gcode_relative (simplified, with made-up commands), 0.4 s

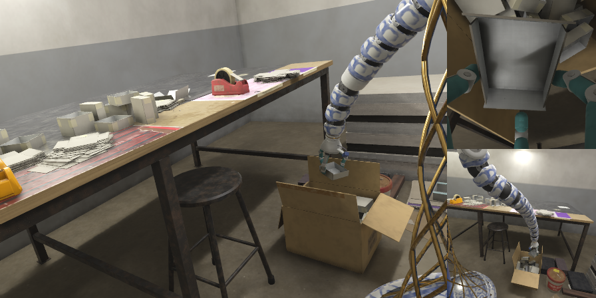R 794 -32 381, 25 6 -97, 28 95 13, 79, tips 0 -58 146, 38 24 147, -35 20 146. Camera -535 587 1009, 94 -11 -32, -17 -97 -15

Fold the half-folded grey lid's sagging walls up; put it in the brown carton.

G91 G1 X-0.6 Y0.8 Z-41.9 A0.0 B0.0 C0.0 S64.9
